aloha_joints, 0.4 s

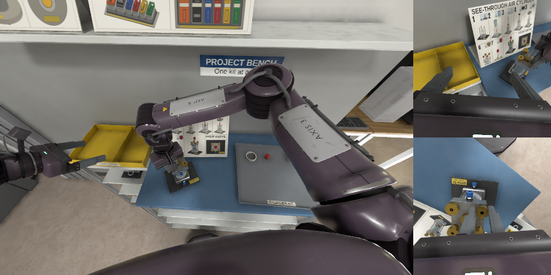R joints 100 -3 -109 84 -72 12 152, 437 79 174, 0 0 -100, -42 91 0, 23. L joints 88 105 -92 121 -34 19 -107, 477 332 309, 61 -54 -57, -67 -75 0, 110. Torso joints 847. Base. Camera 131 -10 705, 64 -13 -76, -19 -98 0
[1.531, 1.835, -1.611, 2.118, -0.596, 0.339, -1.869, 1.00, 1.741, -0.052, -1.902, 1.461, -1.253, 0.205, 2.659, 0.21, 0.847, 0.000, 0.000, 0.000]

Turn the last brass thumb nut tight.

[1.531, 1.835, -1.612, 2.118, -0.596, 0.339, -1.869, 1.00, 1.742, -0.052, -1.902, 1.459, -1.254, 0.204, 2.659, 0.34, 0.847, 0.000, 0.000, 0.000]
